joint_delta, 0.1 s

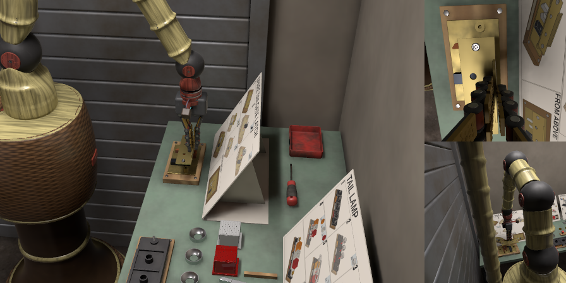R joints 1 13 40 98 0 28 -87, 525 -6 109, 1 0 -100, 100 -6 1, 4. Torso joints 263. Base. Camera 646 -1298 1078, -4 80 -59, 100 5 0

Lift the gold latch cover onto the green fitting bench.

R550499498502496506453496 B500500500
